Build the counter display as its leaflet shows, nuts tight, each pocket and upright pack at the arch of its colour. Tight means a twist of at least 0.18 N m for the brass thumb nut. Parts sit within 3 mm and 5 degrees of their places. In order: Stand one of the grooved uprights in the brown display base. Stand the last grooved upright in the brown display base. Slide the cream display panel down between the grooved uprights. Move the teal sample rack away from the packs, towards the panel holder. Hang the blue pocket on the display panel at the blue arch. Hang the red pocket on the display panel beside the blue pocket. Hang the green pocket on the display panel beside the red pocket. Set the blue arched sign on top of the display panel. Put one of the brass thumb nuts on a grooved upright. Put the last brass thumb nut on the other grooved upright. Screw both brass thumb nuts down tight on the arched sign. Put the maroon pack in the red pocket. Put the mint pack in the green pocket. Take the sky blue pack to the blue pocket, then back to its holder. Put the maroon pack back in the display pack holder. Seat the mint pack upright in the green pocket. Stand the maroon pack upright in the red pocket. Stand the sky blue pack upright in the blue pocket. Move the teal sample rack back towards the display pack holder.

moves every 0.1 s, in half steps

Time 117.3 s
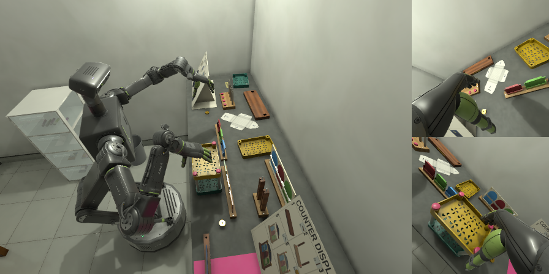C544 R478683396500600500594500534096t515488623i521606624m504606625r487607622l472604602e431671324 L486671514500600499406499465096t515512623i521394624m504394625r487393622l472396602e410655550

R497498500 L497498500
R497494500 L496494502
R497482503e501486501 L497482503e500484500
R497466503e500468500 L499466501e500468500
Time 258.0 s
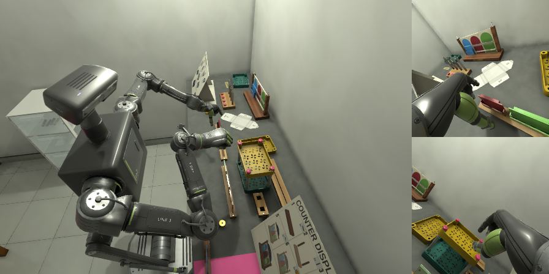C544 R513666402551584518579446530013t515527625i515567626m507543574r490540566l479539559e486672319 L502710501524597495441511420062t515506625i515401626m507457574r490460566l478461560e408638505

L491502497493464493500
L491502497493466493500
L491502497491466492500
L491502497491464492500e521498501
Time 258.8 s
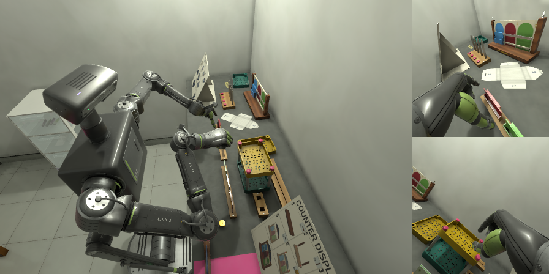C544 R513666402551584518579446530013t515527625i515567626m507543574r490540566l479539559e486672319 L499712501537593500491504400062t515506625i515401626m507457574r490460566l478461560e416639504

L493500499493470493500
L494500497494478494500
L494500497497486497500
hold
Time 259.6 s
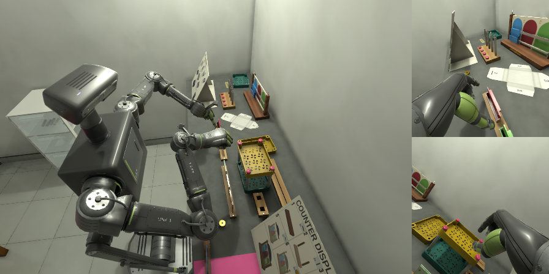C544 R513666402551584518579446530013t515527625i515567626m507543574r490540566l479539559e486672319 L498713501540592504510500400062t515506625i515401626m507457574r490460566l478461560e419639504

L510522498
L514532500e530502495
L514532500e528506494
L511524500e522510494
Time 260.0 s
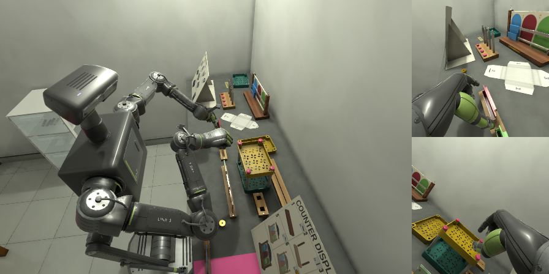C544 R513666402551584518579446530013t515527625i515567626m507543574r490540566l479539559e486672319 L502720502540591503509500400062t515506625i515401626m507457574r490460566l478461560e424641502

L506520497
L506514497
L504514498
L504508498
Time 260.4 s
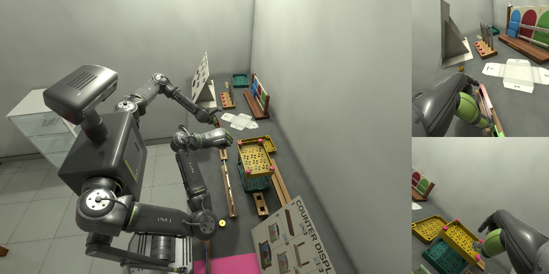C544 R513666402551584518579446530013t515527625i515567626m507543574r490540566l479539559e486672319 L503724502540592503510500400061t515505625i515401626m507457574r490460566l478461560e427642502

L501502496t500501500i501505500
L500500494i501511500
L498498493i500510500
L498498493
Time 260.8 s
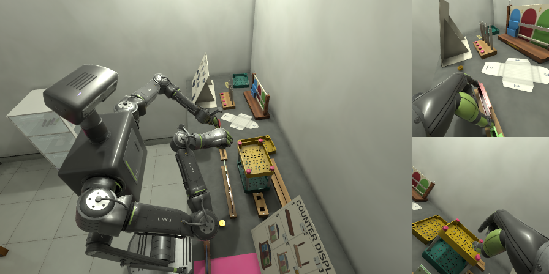C544 R513666402551584518579446530013t515527625i515567626m507543574r490540566l479539559e486672319 L503725501540592503510500400057t515505625i515410626m507457574r490460566l478461560e428643501

L498496493t500496501i500499501m500500499r500500499l501500499
L498496493500502500500t499491501i500503501m500500497r500500497l501500497
Lt499493501i500505501
Li500507501m500500497r500500497
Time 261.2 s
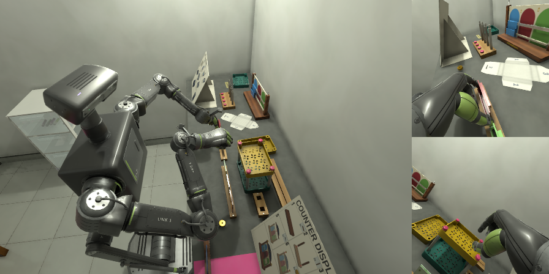C544 R513666402551584518579446530013t515527625i515567626m507543574r490540566l479539559e486672319 L503725501540592503509500400054t515501626i515407626m507457572r490460564l479461557e428643501

Lt500498500i500508500m500500497r500500497l501499497
Lm500500497
Lt500497500m500500497r500500497
Lm500500497r500500497l500500498
L498494496
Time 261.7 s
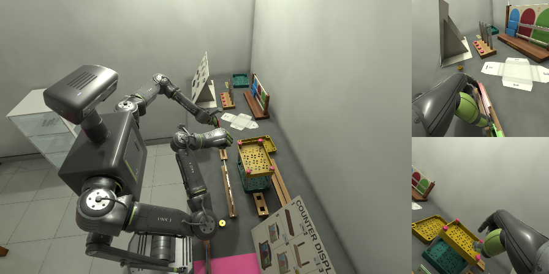C544 R513666402551584518579446530013t515527625i515567626m507543574r490540566l479539559e486672319 L503725501540592503509500400054t515502625i515409626m507456567r490460560l479460554e428643501

L498488496t500496501i501506501m500500497r500499497l500500498
L500480497
L499474499t500494501i501509501m500500497l500499499
L496468499m500499498r500499499l500499499
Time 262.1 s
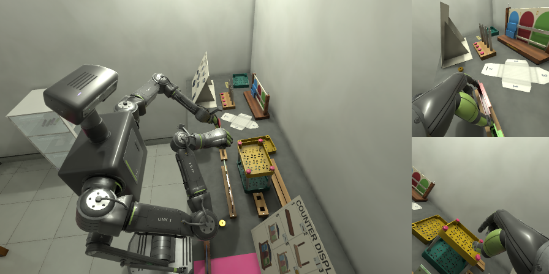C544 R513666402551584518579446530013t515527625i515567626m507543574r490540566l479539559e486672319 L504722501540592503509500400054t515502625i515408626m507456564r490459557l479460552e426642502

L494460497
L494452500m500499499r499499499l500499499
L497442503i500507500r499499499
L510438510499498501500
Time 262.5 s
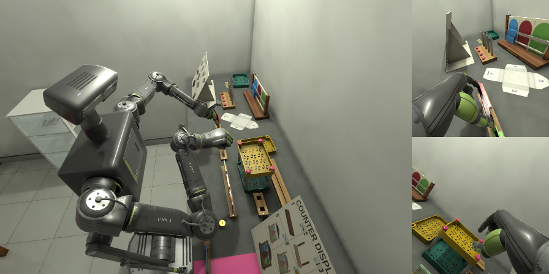C544 R513666402551584518579446530013t515527625i515567626m507543574r490540566l479539559e486672319 L503712501540592503509500400055t515503625i515410626m507455563r490458556l478459551e422639503

L529434516
L543432524497498503500
L550432528t501492501r500499500e527480495
L552434527496500502500
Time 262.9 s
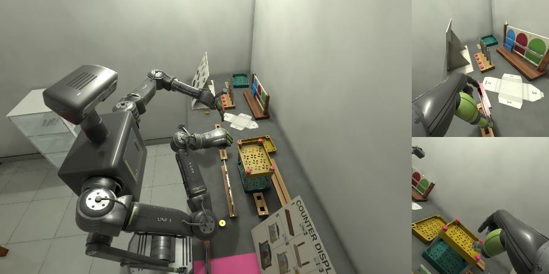C544 R513666402551584518579446530013t515527625i515567626m507543574r490540566l479539559e486672319 L512698506538592502510498401055t515502625i515409626m507455563r490458556l478459551e425636502

L546440524
L533454518499498501500
L520468511
L509484503
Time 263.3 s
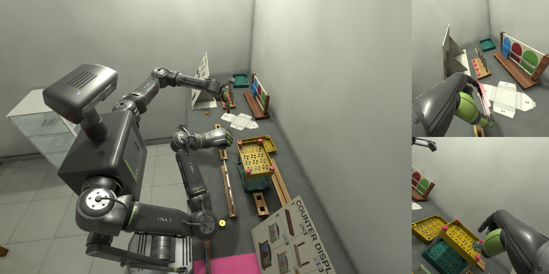C544 R513666402551584518579446530013t515527625i515567626m507543574r490540566l479539559e486672318 L520688511537593500511496401055t515502625i515409626m507455563r490457556l478459551e430633501

hold
L499496499
hold
hold
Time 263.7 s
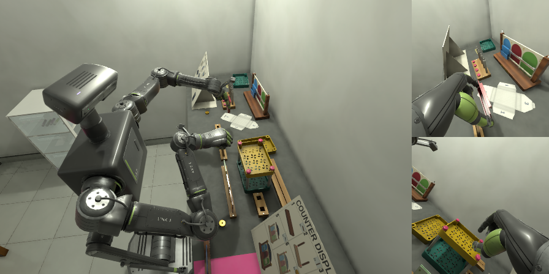C544 R513666402551584518579446530013t515527625i515567626m507543574r490540566l479539559e486671318 L520688511537593500511496401055t515502625i515409626m507455563r490457556l478459551e431633501

B505506500
B513515500
B522526500
B530534500
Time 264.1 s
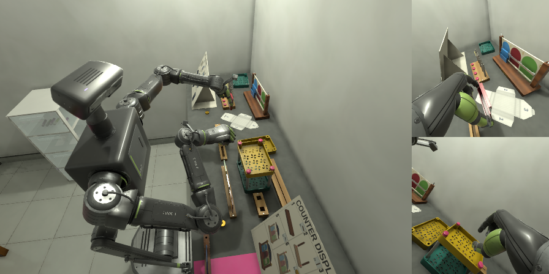C544 R519665409551584518578445530013t515527625i515567626m507543574r490540566l479539559e490671325 L526687518538593501511497401055t515502625i515409626m507455563r490457556l478459551e435633507

B536541500
B539544500
B539545500
B537543500
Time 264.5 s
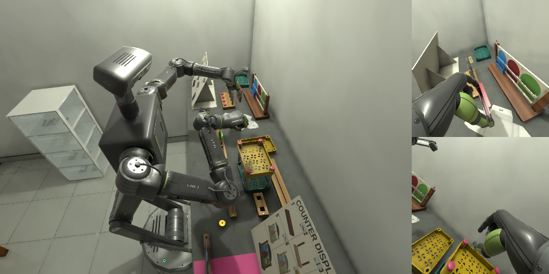C544 R535666432551584518579446530013t515527625i515567626m507543574r490540566l479539559e505671345 L542689541537593500511496401055t515502625i515409626m507455563r490457556l478459551e450633527

B533538500
B527530500
B520522500
B510512500
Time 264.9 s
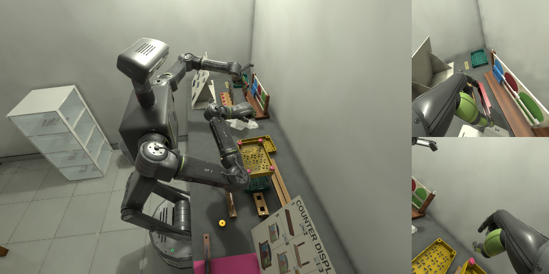C544 R545666445551584518579446530013t515527625i515567626m507543574r490540566l479539559e516672360 L552689554537593500511496401055t515502625i515409626m507455563r490457556l478459551e461633543

hold
L493492493
hold
hold
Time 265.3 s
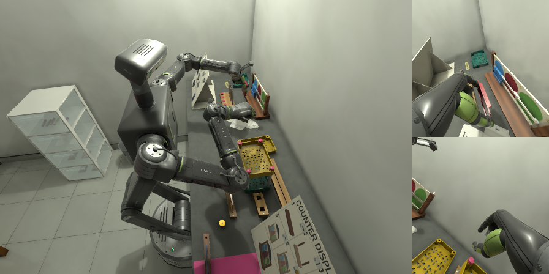C544 R543665444551584518578445530013t515527625i515567626m507543574r490540566l479539559e517672361 L550687553538593501511496401055t515502625i515409626m507455563r490457556l478459551e461633544

hold
hold
hold
hold
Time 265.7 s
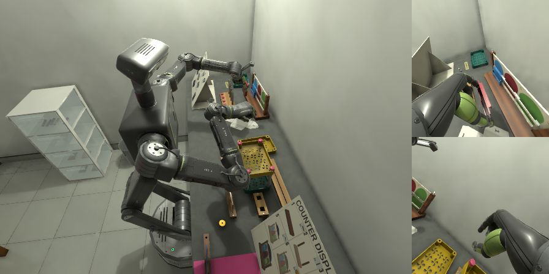C544 R544666445551584518579446530013t515527625i515567626m507543574r490540566l479539559e517671361 L551688554537593500511496401055t515502625i515409626m507455563r490457556l478459551e462633543

hold
hold
L506506503
L514518508499500501500
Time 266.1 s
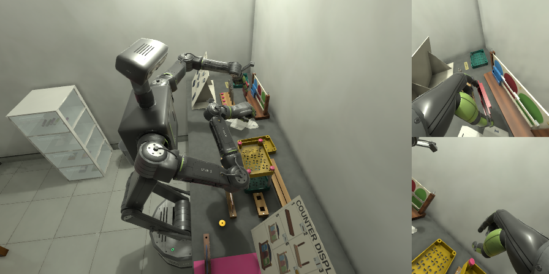C544 R544666445551584518579446530013t515527625i515567626m507543574r490540566l479539559e517671361 L552689554537593500511496401055t515502625i515409626m507455563r490457556l478459551e462634543

L524534515
L536544520497498500500
L543552524496498502500
L545554526496498502500
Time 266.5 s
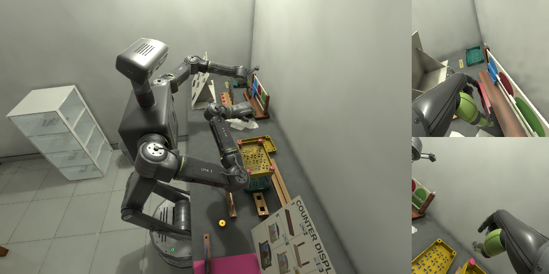C544 R544666445551584518579446530013t515527625i515567626m507543574r490540566l479539559e517671361 L561700560536593498512493401055t515502625i515409626m507455563r490457556l478459551e470637540

L542554526
L537548525497498500500
L529536516
L517520508
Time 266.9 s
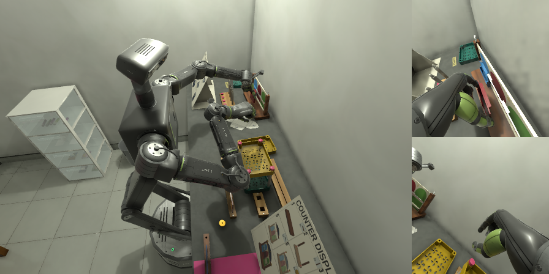C544 R544666445551584518579446530013t515527625i515567626m507543574r490540566l479539559e517671361 L568711565535594497513491401055t515502625i515409626m507455563r490457556l478459551e480642534

L506508503500500500500
hold
hold
hold
L506496500500500500500
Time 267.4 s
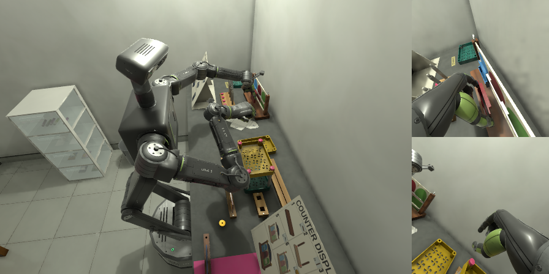C544 R544666445551584518579446530013t515527625i515567626m507543574r490540566l479539559e517671361 L569711565535594496513491401055t515502625i515409626m507455563r490457556l478459551e481643533

L514498502499500501500
L521502504
L523502505499500501500t500494501i500508501
L518502504499500501500
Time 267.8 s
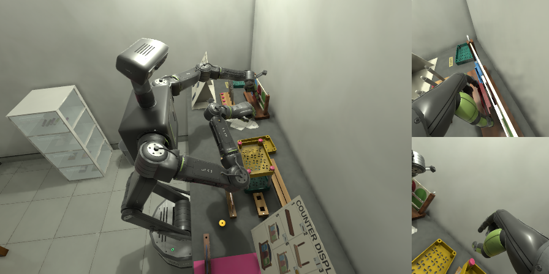C544 R544666445551584518579446530013t515527625i515567626m507543574r490540566l479539559e517671361 L573712566534594495513490401055t515502625i515409626m507455563r490457556l478459551e487645529

L514500502
L508502500
L501504499
L497506500
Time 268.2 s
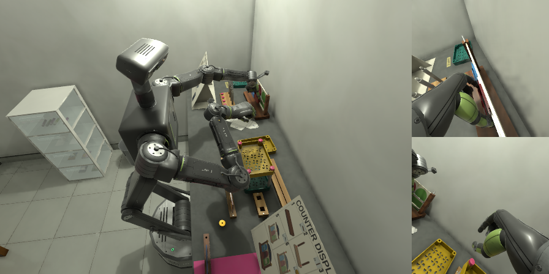C544 R544666445551584518579446530013t515527625i515567626m507543574r490540566l479539559e517671361 L576714567533594495513490401055t515503625i515410626m507455563r490457556l478459551e490646526

L497504500501500499500
L497504500503500497500
L497506500504500496500e501502499
L496506499e503500497
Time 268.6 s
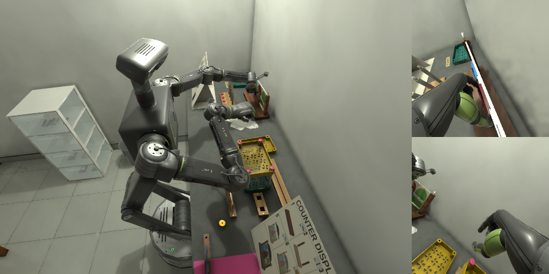C544 R544666445551584518579446530013t515527625i515567626m507543574r490540566l479539559e517671361 L576716568535594496513491401055t515503625i515410626m507455563r490457556l478459551e490647526

L497502497504500498500
hold
hold
hold
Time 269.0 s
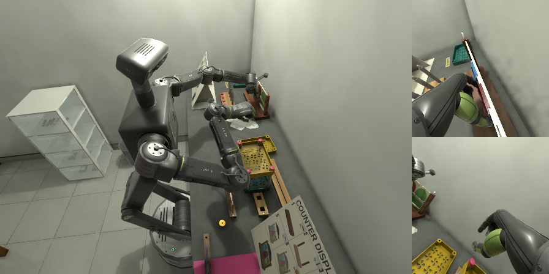C544 R544666445551584518579446530013t515527625i515567626m507543574r490540566l479539559e517671361 L576717568536593498513493401055t515503625i515410626m507455563r490457556l478459551e490647526

Lt500496500i500504500
Lt500501500i500501500
Lt500502500i500498500
Lt500502500i500498500
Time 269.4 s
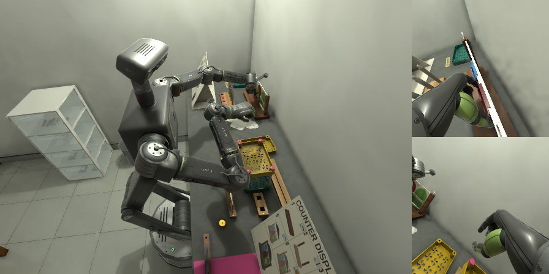C544 R544666445551584518579446530013t515527625i515567626m507543574r490540566l479539559e517671361 L576717568536593498513493401057t515505625i515409626m507455563r490457556l478459551e490647526

hold
L497496497t500499500
Lt500498500
Li500498500
L497496494
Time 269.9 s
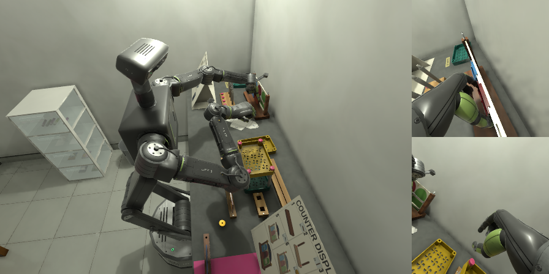C544 R544666445551584518579446530013t515527625i515567626m507543574r490540566l479539559e517671361 L576717568536593498513493401057t515503625i515407626m507455563r490457556l478459551e490647526

hold
L496496496
L493496496
L487494496
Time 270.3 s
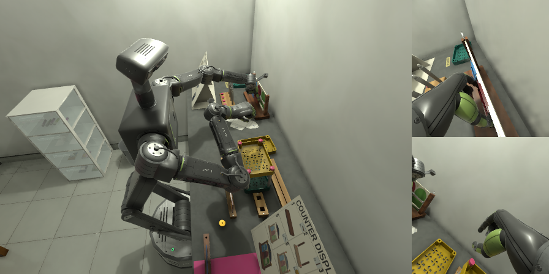C544 R544666445551584518579446530013t515527625i515567626m507543574r490540566l479539559e517671361 L575717567536593498513493401057t515503625i515406626m507455563r490457556l478459551e490647526

L479490496
L472482495
L467472494i501501500
L466462490t500501500i500497500m500501504r500502503l500500502
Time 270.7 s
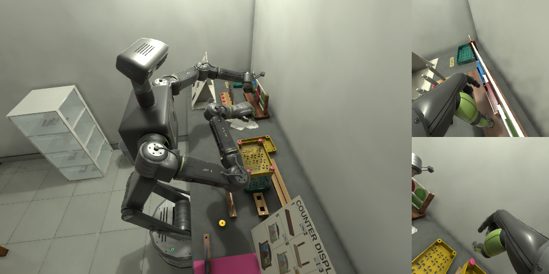C544 R544666445551584518579446530013t515527625i515567626m507543574r490540566l479539559e517671361 L569713566536593498513493401057t515503625i515407626m507455563r490457556l478459551e483644532

L466456484t500502500i500496500m500501506r500503504l500501503
L467456468501502499500t500504499i500493499r500502506l501502506
L469462446504502498500m500500506r500500504l501502505
L473472427504502498500m499500506r500500503l500500503e480486512
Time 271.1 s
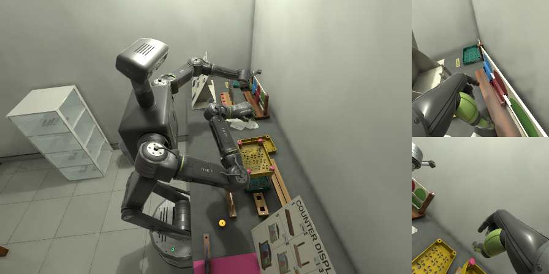C544 R544666445551584518579446530013t515527625i515567626m507543574r490540566l479539559e517671361 L563704558537593500512495401063t515506624i515400625m507456570r490459562l479461557e475639538

L475478416504502498500r500500502l500500502e492486506
L480486426t500501500r500500502l500500502
L486492445501502499500m500500501r500500502l501501502
L494494469r500500502
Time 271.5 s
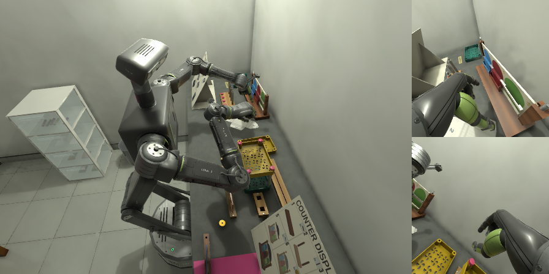C544 R544666445551584518579446530013t515527625i515567626m507543574r490540566l479539559e517672361 L560702544538592501511497401065t515508624i515399625m506456574r490459565l479461559e473638539

L495496487
hold
hold
hold
B498499500
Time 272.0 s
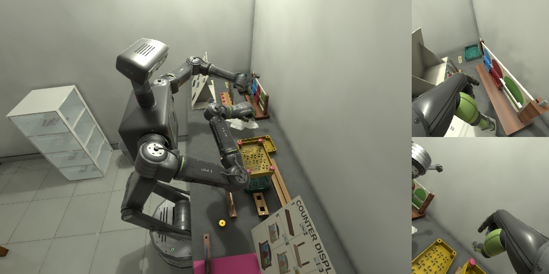C544 R544666445551584518579446530013t515527625i515567626m507543574r490540566l479539559e517672361 L559702543538592501511496401065t515508624i515399625m506456574r490460566l479461559e473637539

B491494500
B480487500
B470481500
B462476499
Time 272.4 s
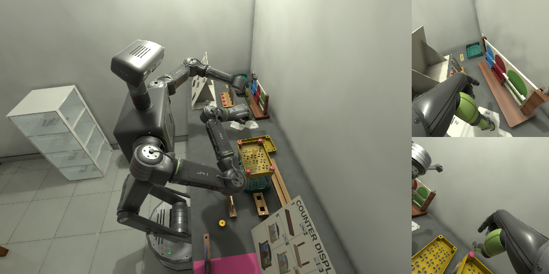C544 R538666440551584518579446530013t515527625i515567626m507543574r490540566l479539559e510672355 L553702538538593500511496401065t515508624i515399625m506456574r490460566l479461559e465637533

L493492493 B455471499
B450468499
B446466500
B446466499
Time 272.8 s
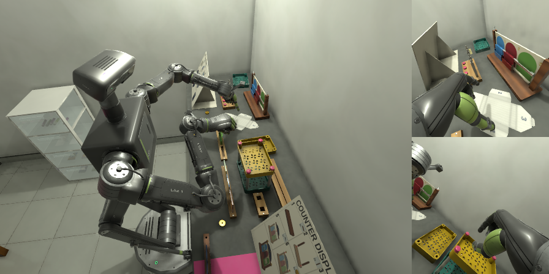C544 R517666423551584518579446530013t515527625i515567626m507543574r490540566l479539559e489672340 L532702522538592501510496401065t515508624i515399625m506456574r490460566l479461559e446637518

B447466499
B451468499
B456472500
B462476500
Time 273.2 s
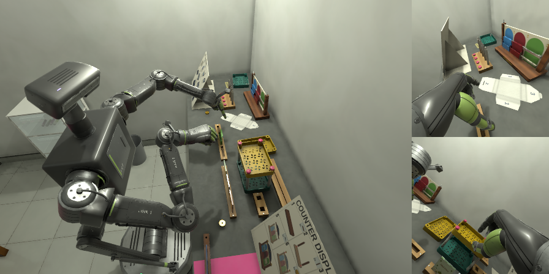C544 R496665407551584518579446529013t515527625i515567626m507543574r490540566l479539559e469672324 L512701505538592501510497401065t515508624i515399625m506456574r490460566l479461559e426638502

B471481500
B481487500
B491494500
hold
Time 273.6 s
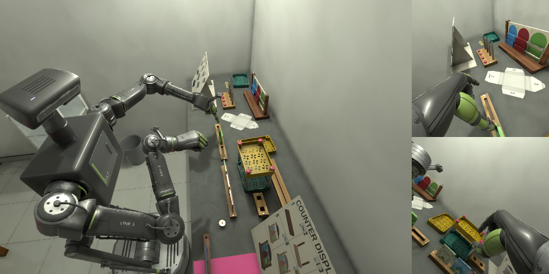C544 R487665400552584518578445529013t515527625i515567626m507543574r490540566l479539559e460671317 L502701498538592501510497401065t515508624i515399625m506456574r490460566l479461559e417638495

hold
hold
hold
hold
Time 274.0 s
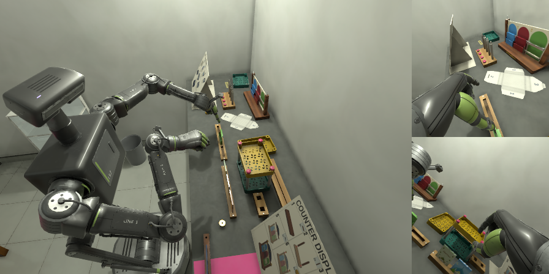C544 R488666401551584518579446530013t515527625i515567626m507543574r490540566l479539559e460671317 L504702500538593500510496401065t515508624i515399625m506456574r490460566l479461559e417638495

R494496494 L492498482
L494508469501500499500
L492520448504500498500
L490528430504502498500
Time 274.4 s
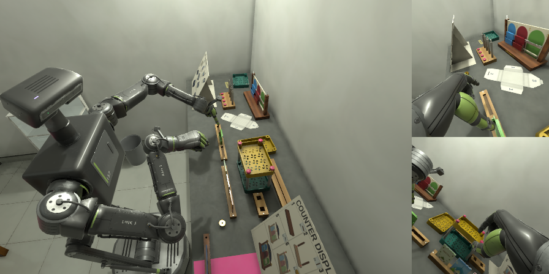C544 R488666401551584518579446529013t515527625i515567626m507543574r490540566l479539559e460672317 L502704493539592502510498401065t515508624i515399625m506456574r490460566l479461559e419639494

L485534420504502498500
L485534423504500498500e531518479
L487526441504500498500e531510479
L492516462e517508488
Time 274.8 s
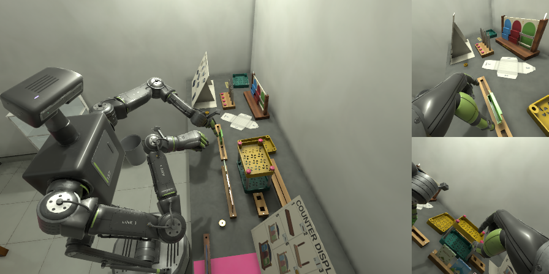C544 R488666401551584518579446529013t515527625i515567626m507543574r490540566l479539559e460671317 L500712478540592504509500400065t515508624i515399625m506456574r490460566l479461559e425642490

R499498499 L495506482e510506493
hold
hold
hold
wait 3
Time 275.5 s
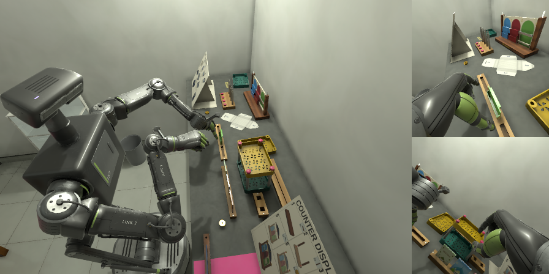C544 R488666401551584518579446529013t515527625i515567626m507543574r490540566l479539559e460671317 L500713476540592504509501400065t515508624i515399625m506456574r490460566l479461559e426643489

hold
hold
L504508501
L511520503500502500500
L516528501
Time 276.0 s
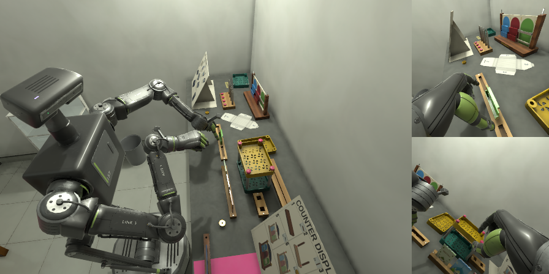C544 R488666401551584518579446529013t515527625i515567626m507543574r490540566l479539559e460672317 L501716476540592504508500400065t515508624i515399625m506456574r490460566l479461559e426644489

L517530502
L513528501499500499500
L508520500
L507514498
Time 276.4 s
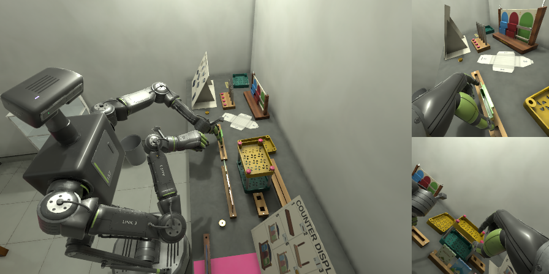C544 R488666401551584518579446529013t515527625i515567626m507543574r490540566l479539559e460672317 L505722477540592503508500400065t515508624i515399625m506456574r490460566l479461559e429647486

L504512498
L504510498
L504508498
L501504499
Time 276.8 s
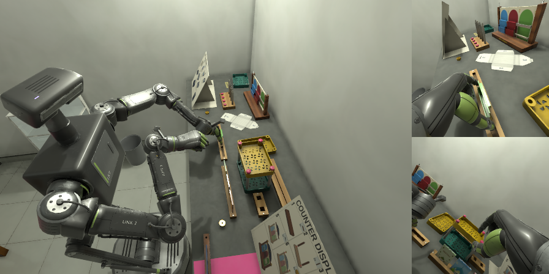C544 R488666401551584518579446529013t515527625i515567626m507543574r490540566l479539559e460672317 L506725477540592503508500400065t515508624i515399625m506456574r490460566l479461559e430649485

hold
hold
Lt500487500i500513500
L499498499
Lt500488500i500511500
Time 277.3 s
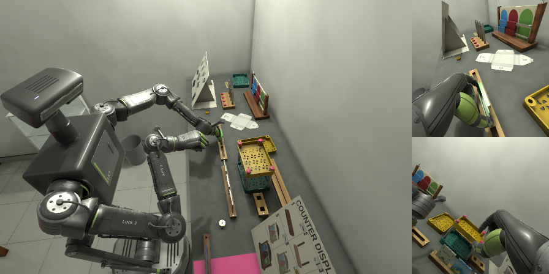C544 R488666401551584518579446529013t515527625i515567626m507543574r490540566l479539559e460672317 L506725477540592503508500400053t515500624i515407625m506456574r490460566l479461559e430649485

L500498497t500499501i500500501
Lt500495501i500506501m500500498r500500499l500500499
Lt500493501i500509501m500500497r500500497l501500497
hold
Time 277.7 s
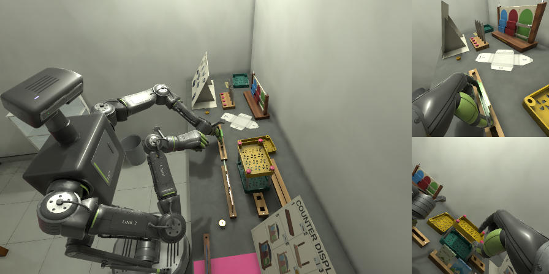C544 R488666401551584518579446529013t515527625i515567626m507543574r490540566l479539559e460672317 L506725477540592503508500400053t515500625i515407625m506456572r490460564l479461558e430649485

Lt500491501i500509501m500500497r500500497
Lm500500497r500500497l501500497
Lm500500497
hold
Li501509501m500500497r500499497l500500498
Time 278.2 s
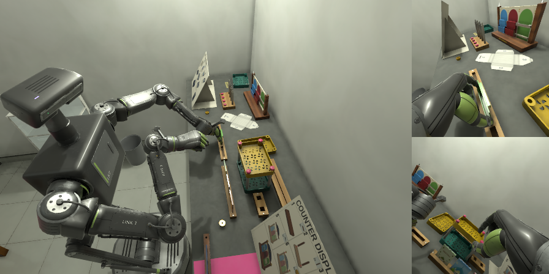C544 R488666401551584518579446529013t515527625i515567626m507543574r490540566l479539559e460672317 L506725477540592503508500400053t515500625i515407626m506456568r490460560l480461554e430649485

hold
L497496497
L497492497m500500497r500499498l500499499
L499486499
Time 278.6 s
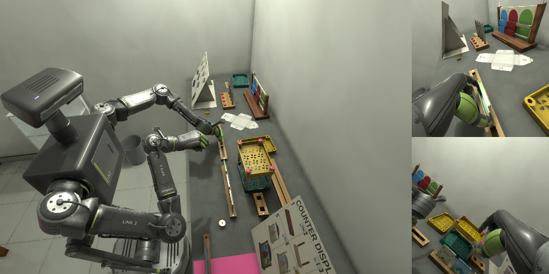C544 R488666401551584518579446529013t515527625i515567626m507543574r490540566l479539559e460672317 L506725477540592503508500400053t515500625i515407626m506456565r490459558l479460552e430649485

L499478499
L497470497m500499499r499499499l500499499
L494464497e496480507
L493458499
